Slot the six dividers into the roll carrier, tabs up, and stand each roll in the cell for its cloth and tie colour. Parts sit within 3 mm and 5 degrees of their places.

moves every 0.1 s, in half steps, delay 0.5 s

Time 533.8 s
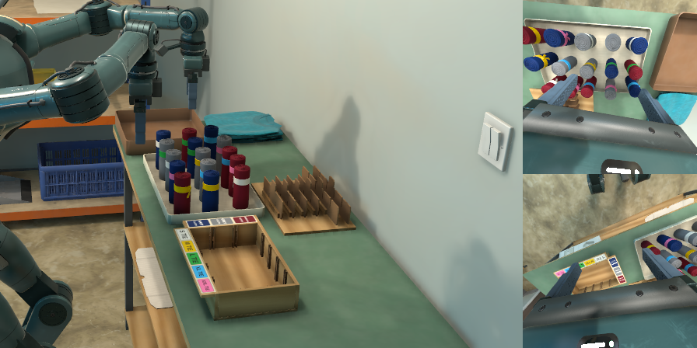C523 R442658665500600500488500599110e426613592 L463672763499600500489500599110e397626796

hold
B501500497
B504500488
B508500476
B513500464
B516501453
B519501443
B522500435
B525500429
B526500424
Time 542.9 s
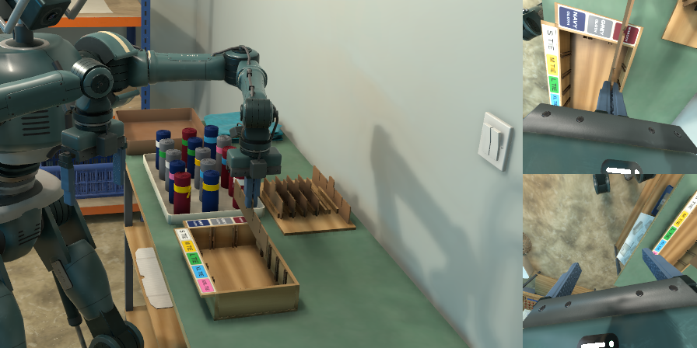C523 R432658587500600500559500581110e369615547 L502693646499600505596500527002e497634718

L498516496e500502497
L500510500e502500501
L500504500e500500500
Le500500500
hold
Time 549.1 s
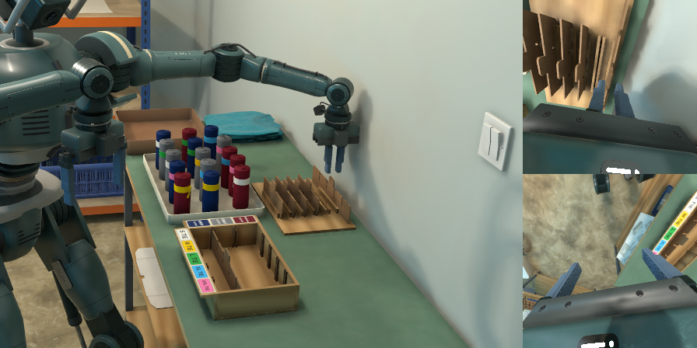C523 R432658587500600500559500581110e369615547 L559705733500600500596500526018e486640751

L500528500
L500536500e505504491
L502534501
L502526501
L500516500
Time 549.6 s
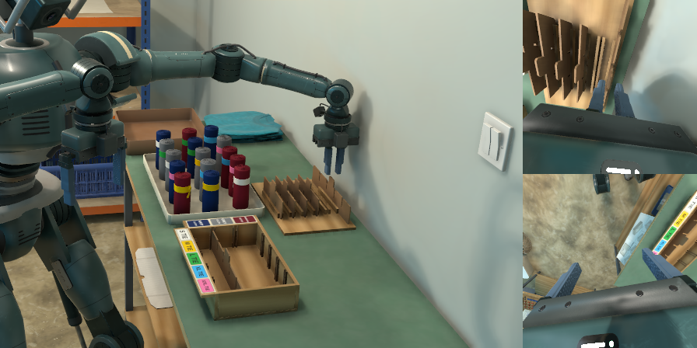C523 R432658587500600500559500581110e369615547 L559707734500600500596500527018e486640750

L500506500
hold
hold
L500500500500500500482
hold
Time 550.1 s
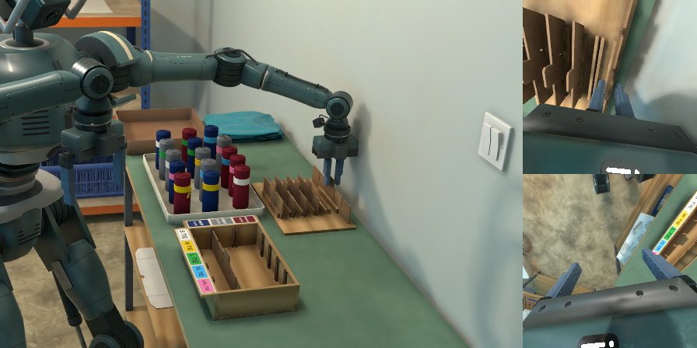C523 R432658587500600500559500581110e369615547 L559714734500600501596500527018e487642749

hold
hold
L500496500
L500480500
L498460496
L490434484
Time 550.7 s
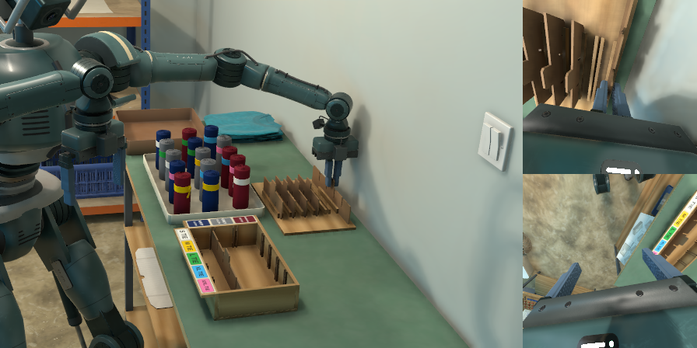C523 R432658587500600500559500581110e369615547 L559714734500600500596500527003e487642748

L481416464
L466424439502500501500
L456446417
L448470404
Re500500500 L446484400e505490491
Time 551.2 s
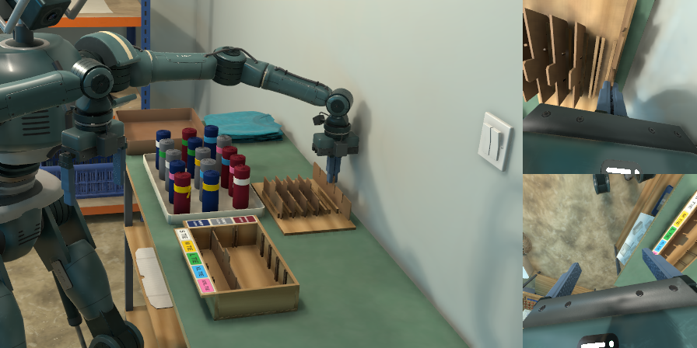C523 R432658587500600500559500581110e369615547 L558709733500600500596500527002e486639751

L445494396500500503500
L445498396
L446500397502500501500
L446500397
L445500396e521494452
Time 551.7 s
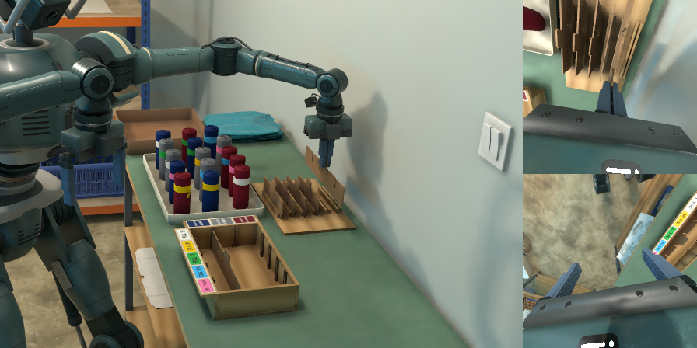C523 R432658587500600500559500581110e369615547 L547694711500600502596500527002e485636753

L445500399
L445500399502500501500
L445500399
L446500397
L446500397e516496424
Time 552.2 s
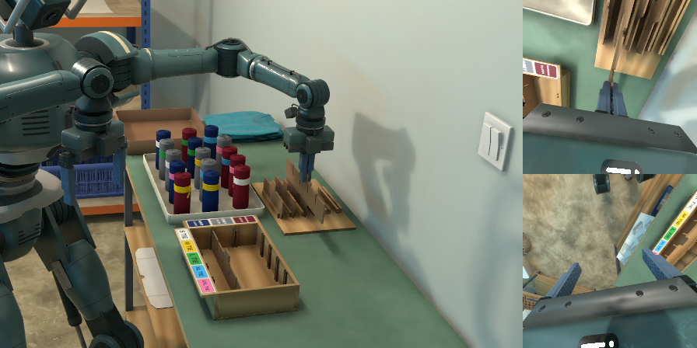C523 R432658587500600500559500581110e369615547 L534693686499600503596500527002e490635743

L445502399500500500500e513496418
L446500400e508496414
L450502406502500501500e503500418
L456504417e499500422
L471510448
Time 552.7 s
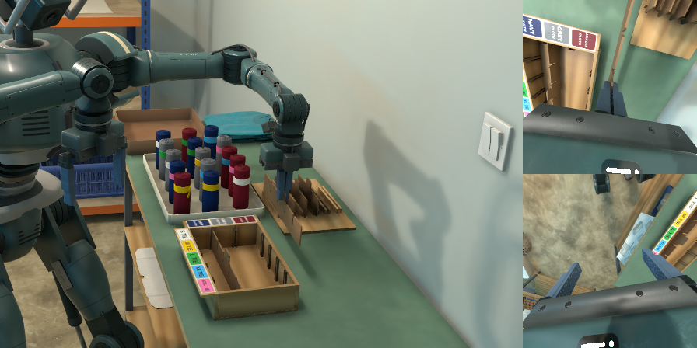C523 R432658587500600500559500581110e369615547 L520693659499600504596500528002e496635725

L487516478
L498514496
L501510498
hold
L500502500
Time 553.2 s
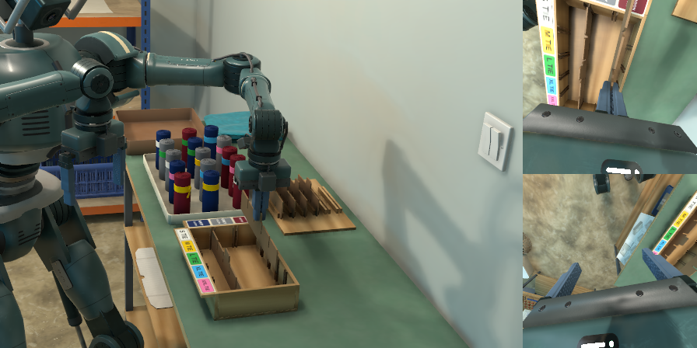C523 R432658587500600500559500581110e369615547 L507695634498600505596500528002e497635706

hold
hold
L499508502
L499518502
L500520497
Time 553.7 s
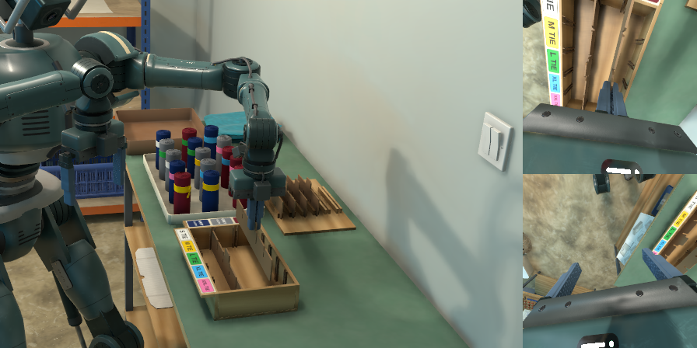C523 R432658587500600500559500581110e369615547 L507697634498600505596500528002e497636705

L502516494
L501516496498500499500
L500522500496500499500
L499538502494502498500
L500552503494502498500
L502550501496500499500
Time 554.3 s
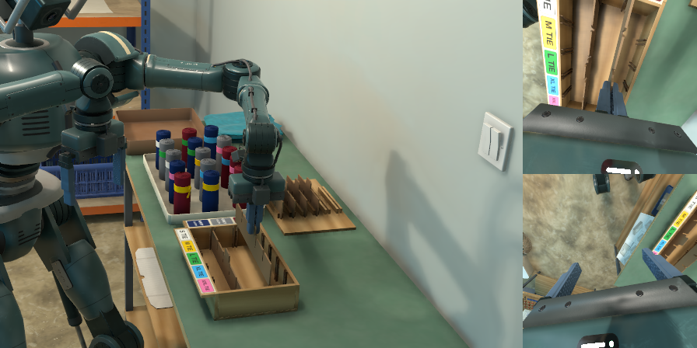C523 R432658587500600500559500581110e369615547 L507700633498600505596500528002e497638704

L500542500
L500528500
L500518500
hold
hold
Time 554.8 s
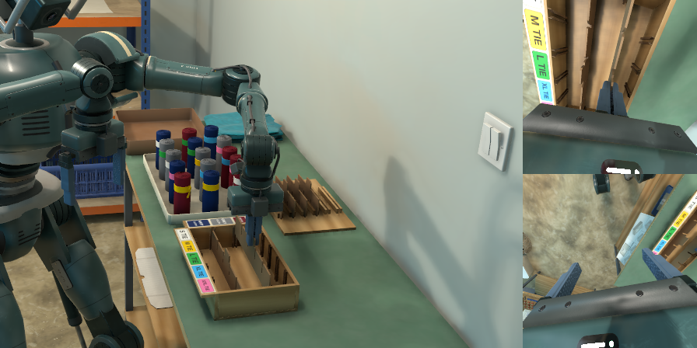C523 R432658587500600500559500581110e369615547 L507711634500600501596500527002e496643706

L500500500
hold
L500500500500500500516
hold
hold
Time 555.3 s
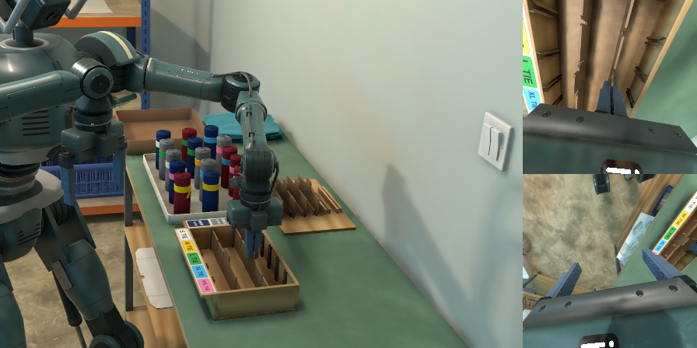C523 R432658587500600500559500581110e369615547 L506715634500600501596500527002e496645706

hold
hold
hold
L500496500
L500480500
L502460504e502474513
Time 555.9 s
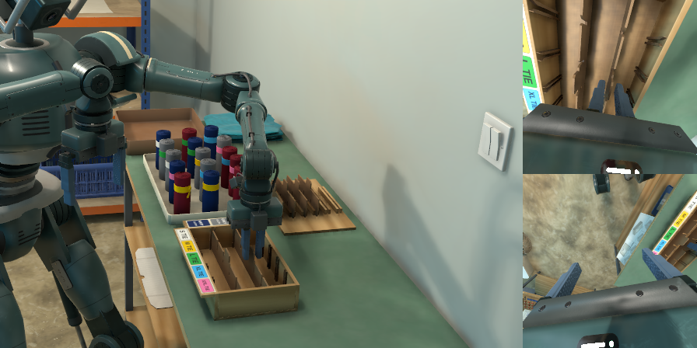C523 R432658587500600500559500581110e369615547 L506715634500600501596500527018e496645706

L505436525
L506422551500500500500
L513434580
L517456599
L520478611
L519490615e479494606
L518500616e470496604
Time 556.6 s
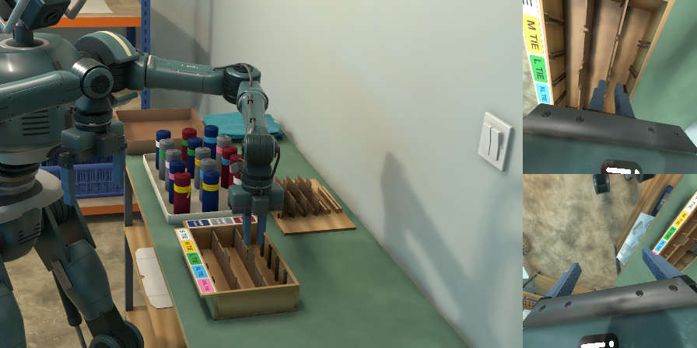C523 R432658587500600500559500581110e369615547 L507703639500600500596500527018e497638713

L519502615e464498599
L519504615e458502594
L519504615e452502588
L519504615
L521506616
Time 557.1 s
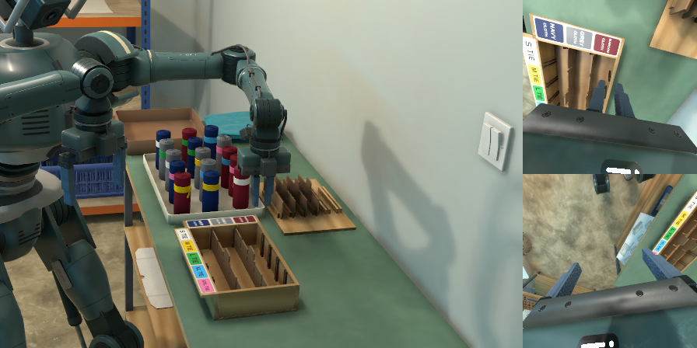C523 R432658587500600500559500581110e369614547 L512696667500600500596500527018e492636740

L519510615
L519514612
L517520602
L515528590
L510528556
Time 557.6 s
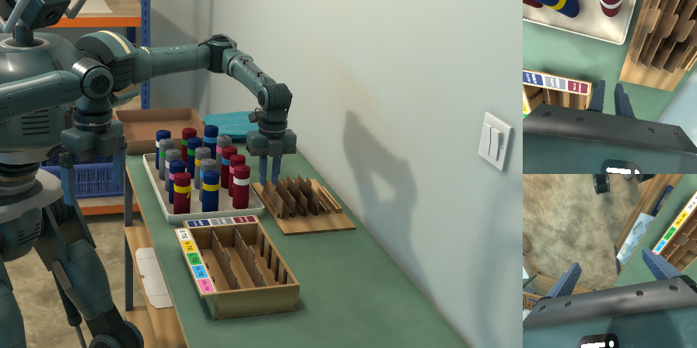C523 R432658587500600500559500581110e369615547 L516697698500600500596500527018e478636762

L505526525
L502518504
L500512500
hold
L500502500
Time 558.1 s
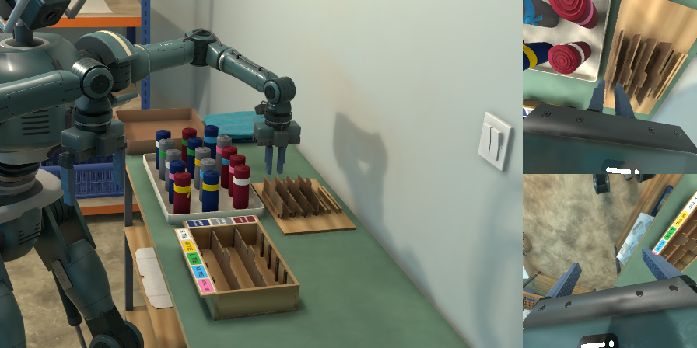C523 R432658587500600500559500581110e369615547 L520703722499600500596500527018e467637773

hold
hold
L501514498
L500526497500502500500
L501534498
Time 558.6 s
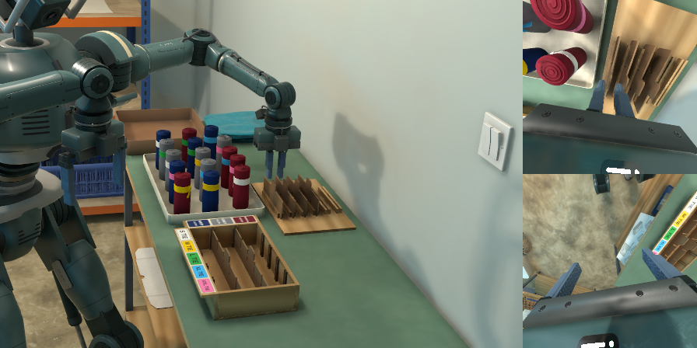C523 R432658587500600500559500581110e369614547 L520706723500600500596500527018e467637773

L501534498
L500526500
L499514502
L500506500
L500502500
hold
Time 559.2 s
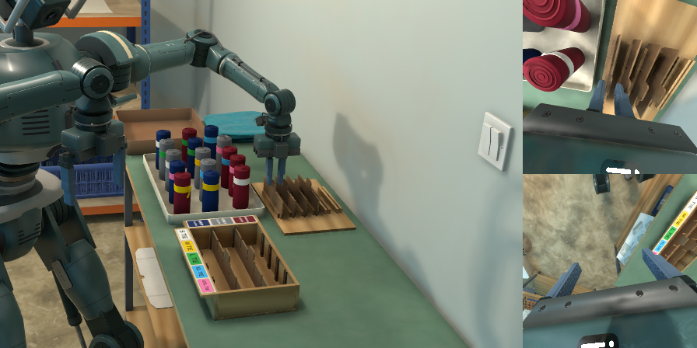C523 R432658587500600500559500581110e369614547 L520712722499600500596500526018e468637772

L500500500500500500482
hold
hold
hold
L500496500
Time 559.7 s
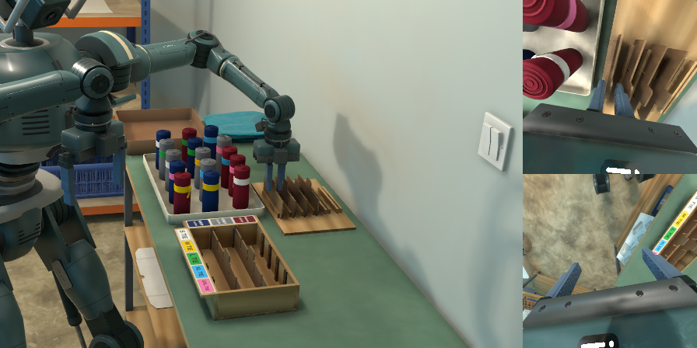C523 R432658587500600500559500581110e369614547 L520714723500600500596500526018e468637772

L500480500
L500462497500504500500
L497440479500516500500
L493428457501530498500
L490434433503538500500
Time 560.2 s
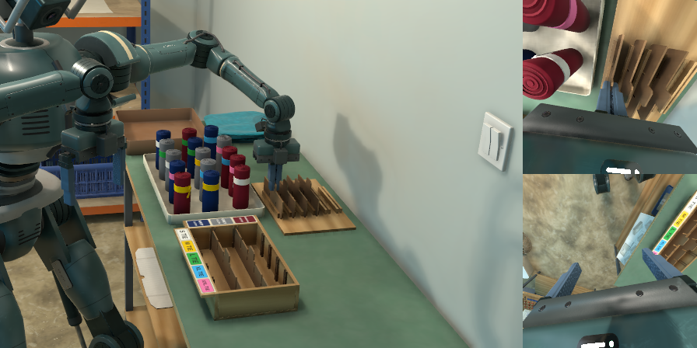C523 R432658587500600500559500581110e369614547 L520714723499600500596500527002e468637772

L486450416503540500500
L485466405502540501500
Re500502500 L485476402502538501500e551492444
L484482399503538500500
L484486399501540498500
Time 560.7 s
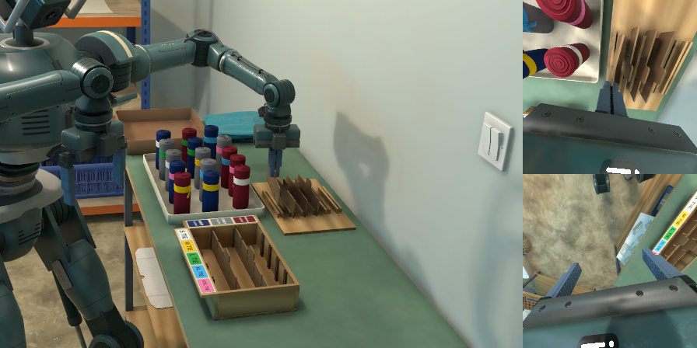C523 R432658587500600500559500581110e369614547 L519699714500600501600500509002e470637770

L483492401501540498500
L484494399501538498500
L484496399501538498500
L484498399501538498500e534494415
L484500399501538498500e529492409
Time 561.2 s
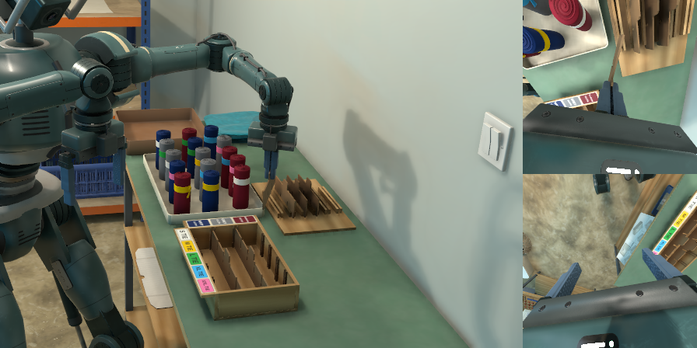C523 R432658587500600500559500581110e369615547 L515693689501600503596500473002e484635755

L484500399501538498500e523494409
L484500399501540498500e517498404
L484500399498538499500e511496409
L484502399500538497500
L486500397500538497500
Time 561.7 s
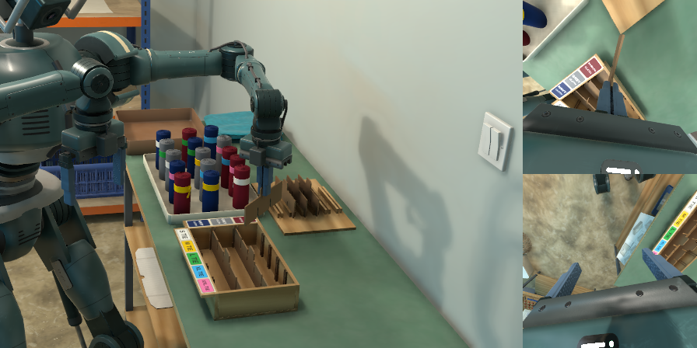C523 R432658587500600500559500581110e369615547 L512692662503600504581500441002e494634733

L484502399501540498500
L484504399500538497500
L486506406500536497500
L487510417500532497500
L491514447498522499500
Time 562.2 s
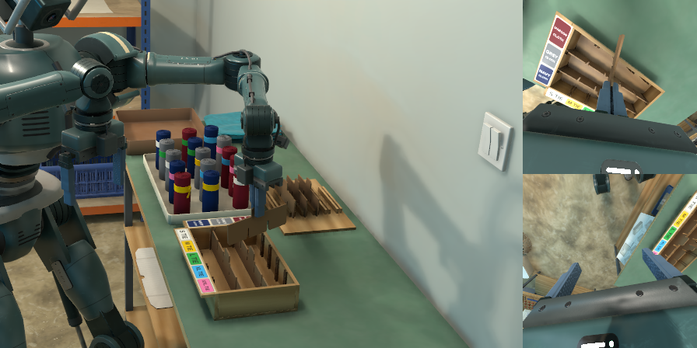C523 R432658587500600500559500581110e369615547 L507693632506600504552500415002e497634707

L497516476498510499500
L501514496
L500512500
L500506500e502496501
hold
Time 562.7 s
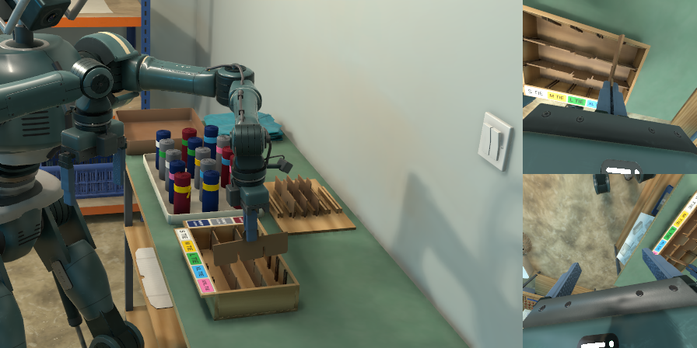C523 R432658587500600500559500581110e369615547 L505695612508600502527500404002e493636686

hold
hold
L501510498
L503518500502498501500
L500520500
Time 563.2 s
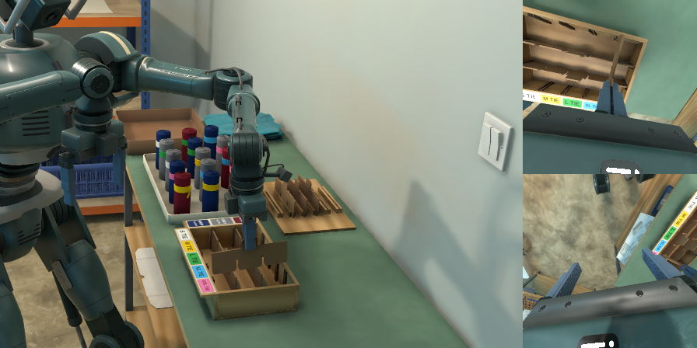C523 R432658587500600500559500581110e369615547 L505697612508600502527500404002e492636685

L497514497
L498516499499500504500
L502524501498500509500
L504540501496500510500
L504550501496500510500
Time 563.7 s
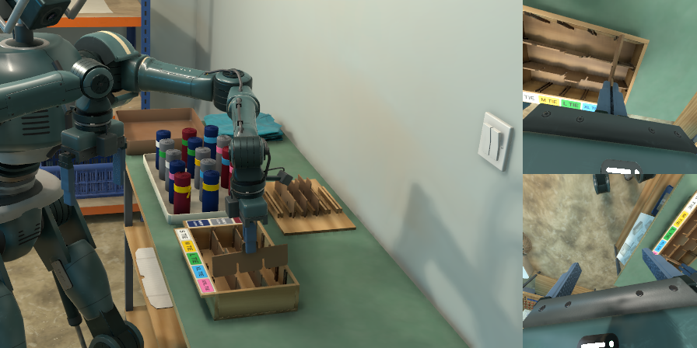C523 R432658587500600500559500581110e369615547 L505700612507600503528500404002e492638685

L503550500
L503540500
L502528501
L500518500
L500508500
